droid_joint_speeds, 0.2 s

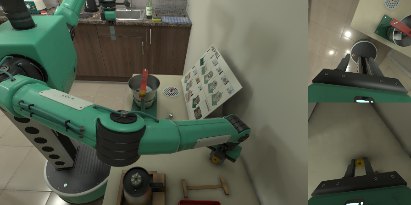R joints 93 36 -117 53 -72 72 -31, 757 -402 15, 0 0 -100, 71 -70 0, 27. L joints 149 51 -116 133 -49 84 78, 349 202 312, -1 -1 -100, 11 -99 1, 60. Torso joints 583. Base. Camera 450 -674 624, 11 72 -68, 99 -13 2

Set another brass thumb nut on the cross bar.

[0.12, 0.04, 0.02, 0.08, -0.01, 0.10, 0.00, 1.00, 0.00, 0.00, 0.00, 0.00, 0.00, 0.00, 0.00, 0.45, 0.000, 0.000, 0.000, 0.00]
